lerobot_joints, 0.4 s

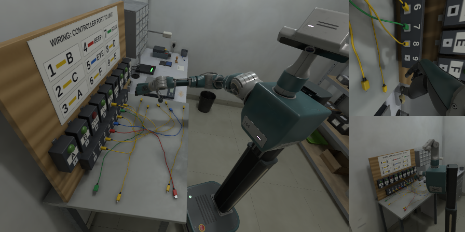R joints -20 61 17 92 24 -45 -9, 447 -639 885, 2 -69 -72, 100 8 -4, 16, tips 16 25 125, 15 68 126, 7 43 74, -10 40 66, -22 39 59. Torso joints 731. Base. Camera 610 337 1562, -32 -69 -65, -94 30 15
{"j1.pos": -20.1, "j2.pos": 61.4, "j3.pos": 16.6, "j4.pos": 92.0, "j5.pos": 24.0, "j6.pos": -44.5, "j7.pos": -8.8, "grip.pos": 17, "thumb_x.pos": 15.5, "thumb_y.pos": 24.9, "thumb_z.pos": 124.8, "index_x.pos": 15.3, "index_y.pos": 68.4, "index_z.pos": 125.8, "middle_x.pos": 6.6, "middle_y.pos": 43.3, "middle_z.pos": 73.8, "ring_x.pos": -9.8, "ring_y.pos": 40.2, "ring_z.pos": 65.8, "little_x.pos": -21.6, "little_y.pos": 39.5, "little_z.pos": 59.2, "t1.pos": 731.3, "forward.pos": 0.0, "left.pos": 0.0, "turn_left.pos": 0.0}

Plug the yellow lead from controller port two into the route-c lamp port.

{"j1.pos": -10.4, "j2.pos": 52.4, "j3.pos": 13.4, "j4.pos": 83.3, "j5.pos": 5.6, "j6.pos": -46.8, "j7.pos": -0.6, "grip.pos": 17, "thumb_x.pos": 15.4, "thumb_y.pos": 25.1, "thumb_z.pos": 124.8, "index_x.pos": 15.2, "index_y.pos": 69.0, "index_z.pos": 125.6, "middle_x.pos": 6.6, "middle_y.pos": 43.4, "middle_z.pos": 73.7, "ring_x.pos": -9.8, "ring_y.pos": 40.2, "ring_z.pos": 65.9, "little_x.pos": -21.4, "little_y.pos": 39.5, "little_z.pos": 58.9, "t1.pos": 731.3, "forward.pos": 0.1, "left.pos": 0.0, "turn_left.pos": 0.0}
